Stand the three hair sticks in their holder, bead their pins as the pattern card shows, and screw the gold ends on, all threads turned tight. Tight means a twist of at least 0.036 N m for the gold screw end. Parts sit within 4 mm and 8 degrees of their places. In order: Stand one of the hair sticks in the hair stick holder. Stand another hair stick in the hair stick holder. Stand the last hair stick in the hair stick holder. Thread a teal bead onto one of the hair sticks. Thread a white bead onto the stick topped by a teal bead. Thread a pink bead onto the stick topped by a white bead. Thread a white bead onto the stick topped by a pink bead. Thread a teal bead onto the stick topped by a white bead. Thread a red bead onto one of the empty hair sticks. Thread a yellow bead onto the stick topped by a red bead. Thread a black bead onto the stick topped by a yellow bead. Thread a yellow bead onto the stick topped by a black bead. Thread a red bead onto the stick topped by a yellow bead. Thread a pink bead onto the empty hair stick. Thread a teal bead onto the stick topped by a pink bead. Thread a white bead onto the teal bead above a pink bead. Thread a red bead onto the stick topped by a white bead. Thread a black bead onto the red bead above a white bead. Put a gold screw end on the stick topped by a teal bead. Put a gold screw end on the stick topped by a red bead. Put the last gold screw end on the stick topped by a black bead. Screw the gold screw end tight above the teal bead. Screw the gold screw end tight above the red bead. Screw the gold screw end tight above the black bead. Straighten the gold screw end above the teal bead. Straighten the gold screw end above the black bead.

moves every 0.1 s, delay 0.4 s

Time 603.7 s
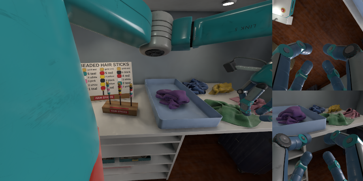C528 R556565254543500590564570469029t500478623i522500623m500521623r478500623e529550135 L580541296500600500489500599027t500520623i520500623m500480623r481500623e516496328 E558528

B503534570
B503537569
R500499501 B503538564
B502540560
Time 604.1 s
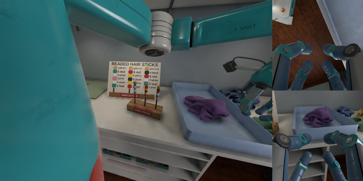C528 R556565254543500590564570469029t500478623i522500623m500521623r478500623e529550135 L580541296500600500489500599027t500520623i520500623m500480623r481500623e516496328 E558528

B502542554
B501545550
B501547547
B500548547
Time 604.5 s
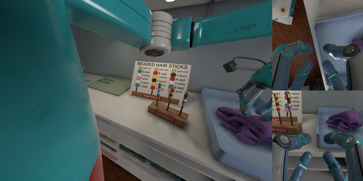C528 R556565254543500590564570469029t500478623i522500623m500521623r478500623e529550135 L580541296500600500489500599027t500520623i520500623m500480623r481500623e516496328 E558528

B500550542
B499552537
B499554533
B498556527
